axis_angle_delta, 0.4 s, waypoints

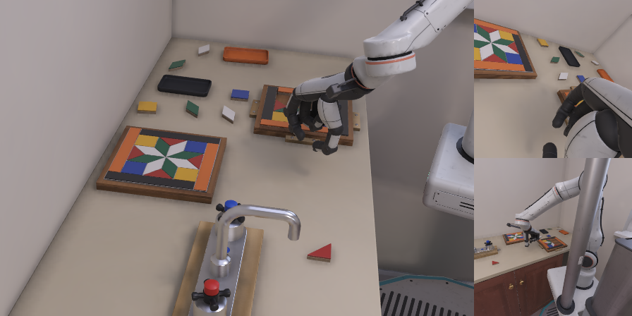R 433 280 62, 2 1 -100, 86 -51 1, 15, tips 24 41 155, 25 93 157, 9 61 105, -14 57 93, -30 56 84. Base. Camera 167 1438 768, 29 -79 -54, -92 -39 7

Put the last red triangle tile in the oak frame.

position: -6.1 13.7 -0.5; rotation: -0.13 0.97 0.18 0.7; gripper: 1.5; thumb: 0.0 0.0 0.0; index: 0.0 0.0 0.0; middle: 0.0 0.0 0.0; ring: 0.0 0.0 0.0; little: 0.0 0.0 0.0
base: 0.0 0.0 0.0
